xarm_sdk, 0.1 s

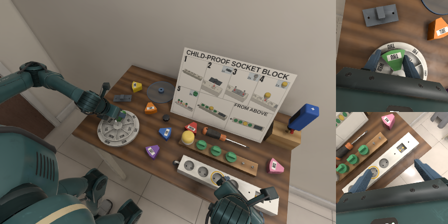R 402 -479 125, 54 -18 -82, -29 -96 1, 110. L 419 99 40, 42 10 -90, 21 -98 -1, 56. Base. Camera 202 -364 692, 45 35 -82, 60 -80 -1
right.set_servo_cartesian([402.2, -479.4, 124.9, 179.0, -34.6, -16.3])
right.set_gripper_position(850)
left.set_servo_cartesian([419.1, 99.4, 39.7, -179.7, -25.2, 12.1])
left.set_gripper_position(435)
base.move(0.0, 0.0, 0.0)

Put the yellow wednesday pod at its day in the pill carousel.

left.set_servo_cartesian([420.2, 99.4, 52.3, -179.7, -25.2, 12.3])
base.move(-0.1, -0.1, 0.0)
